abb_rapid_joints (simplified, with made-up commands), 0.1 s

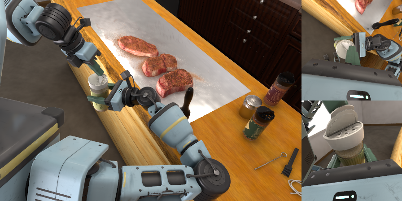R joints 76 71 -53 125 -38 39 -64, 412 -142 143, 9 97 -21, 100 -10 0, 61. L joints 138 -1 -78 90 98 -78 75, 413 -166 247, 22 -40 -89, -38 -88 30, 0. Torso joints 417. Camera -96 -426 743, 65 10 -75, 23 -97 7
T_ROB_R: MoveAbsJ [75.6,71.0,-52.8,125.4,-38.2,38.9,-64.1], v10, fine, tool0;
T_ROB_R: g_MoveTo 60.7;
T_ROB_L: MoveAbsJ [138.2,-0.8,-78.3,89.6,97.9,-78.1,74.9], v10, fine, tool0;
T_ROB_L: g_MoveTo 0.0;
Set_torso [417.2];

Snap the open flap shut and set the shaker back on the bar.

T_ROB_R: MoveAbsJ [75.5,71.0,-52.8,125.4,-38.2,38.9,-64.2], v20, fine, tool0;
T_ROB_R: g_MoveTo 50.9;
T_ROB_L: MoveAbsJ [138.2,-3.0,-79.6,86.1,97.8,-77.0,73.4], v150, fine, tool0;
